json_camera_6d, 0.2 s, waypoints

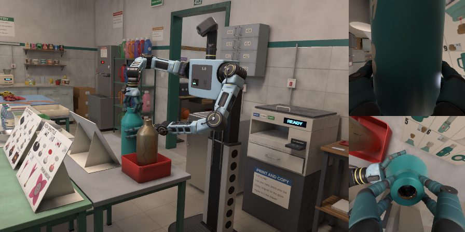R -250 -39 1625, -4 98 19, -86 -13 49, 44, tips 19 -29 130, 19 31 131, -19 33 131, -19 -32 131. L -245 96 1647, -87 12 48, -47 15 -87, 112, tips 18 69 128, 19 -68 129, -19 -72 127, -19 72 127. Base. Camera 590, 5 -98 -19
{"right": {"position": [-0.250, -0.039, 1.625], "rotation": [-0.505, 0.144, -0.851, -0.862, -0.134, 0.489], "gripper": 0.044, "thumb": [0.019, -0.029, 0.130], "index": [0.019, 0.031, 0.131], "middle": [-0.019, 0.033, 0.131], "ring": [-0.019, -0.032, 0.131]}, "left": {"position": [-0.245, 0.096, 1.647], "rotation": [0.178, 0.982, 0.069, -0.467, 0.146, -0.872], "gripper": 0.112, "thumb": [0.018, 0.069, 0.128], "index": [0.019, -0.068, 0.129], "middle": [-0.019, -0.072, 0.127], "ring": [-0.019, 0.072, 0.127]}, "base": [0.000, 0.000, 0.000]}

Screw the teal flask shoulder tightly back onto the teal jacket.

{"right": {"position": [-0.249, -0.039, 1.625], "rotation": [-0.912, 0.041, -0.408, -0.408, -0.191, 0.893], "gripper": 0.030, "thumb": [0.018, -0.007, 0.123], "index": [0.019, -0.006, 0.116], "middle": [-0.019, -0.005, 0.117], "ring": [-0.019, 0.005, 0.116]}, "left": {"position": [-0.245, 0.096, 1.647], "rotation": [0.177, 0.982, 0.071, -0.466, 0.147, -0.872], "gripper": 0.107, "thumb": [0.018, 0.039, 0.135], "index": [0.020, -0.021, 0.134], "middle": [-0.018, -0.037, 0.135], "ring": [-0.018, 0.041, 0.135]}, "base": [0.000, 0.000, 0.000]}
